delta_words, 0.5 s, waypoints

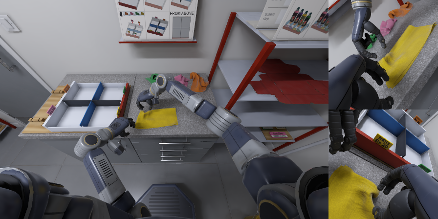R -111 569 454, -1 100 0, -99 -1 16, 31, tips 15 24 125, 24 70 125, 6 70 125, -10 40 66, -21 39 60. L -184 578 312, 13 95 28, -42 31 -86, 30, tips 14 -25 125, 24 -69 125, 6 -69 126, -10 -40 66, -22 -39 60. Base. Head 0 52. Camera 635, 0 79 61, 100 0 0

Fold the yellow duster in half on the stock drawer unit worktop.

R left 16 down 47 away 15 ccw 12t500499500i500500500m501501500r500500500l500500500 L right 0 open 1t500500500i500500500m500500500r500500500l500500499 B500500500
